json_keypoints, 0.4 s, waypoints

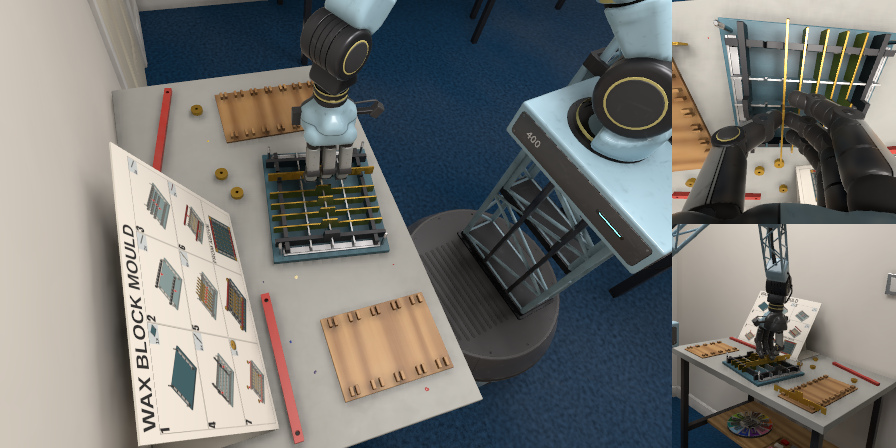R 525 -234 885, 1 5 -100, 30 95 5, 0, tips 0 -13 177, 30 14 178, 0 8 176, -30 14 178. Camera 836 243 1610, -32 -40 -86, -88 46 11
{"arm": {"points": [523.0, -239.9, 1004.8, 521.7, -243.1, 884.4, 527.7, -224.0, 885.5], "thumb": [0.0, -13.0, 176.6], "index": [30.3, 13.6, 178.1], "middle": [0.0, 8.3, 176.4], "ring": [-30.3, 13.6, 178.1]}}

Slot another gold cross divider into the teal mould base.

{"arm": {"points": [523.1, -239.7, 1001.2, 521.9, -242.9, 880.9, 528.0, -223.9, 882.0], "thumb": [0.0, -6.2, 173.7], "index": [30.3, 14.0, 178.2], "middle": [0.0, -4.5, 170.4], "ring": [-30.3, 13.8, 178.2]}}
